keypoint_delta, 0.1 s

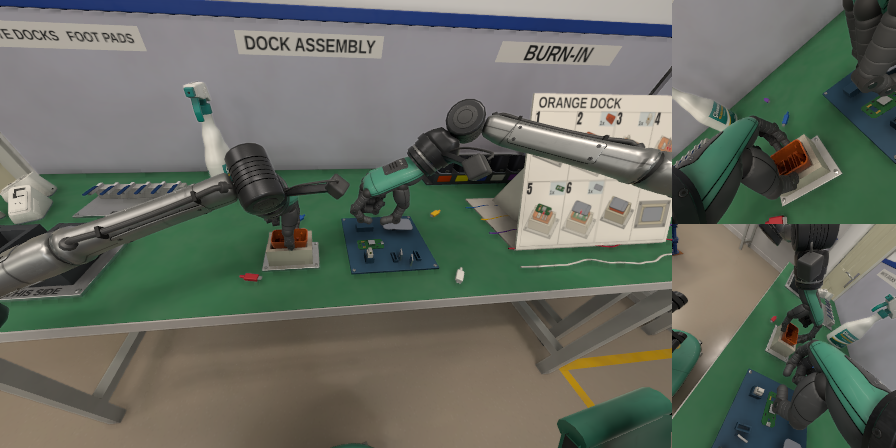R 87 285 342, -4 100 -1, -100 -4 1, 5, tips 18 32 106, 18 62 108, 6 43 74, -10 40 66, -21 39 60. L -84 325 348, 1 100 2, 9 2 -100, 38, tips 15 -19 124, 24 -73 125, 6 -73 125, -10 -41 60, -22 -40 54. Base. Head -14 33. Camera 392, 2 64 77, 100 -3 0

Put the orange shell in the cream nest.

R500500500504500500495500500t500500500i500500500m500500500r500500500l500500500 L500502500501499495500499504t500503500i500497500m500497500r500500500l500500500 B500500500 E500500
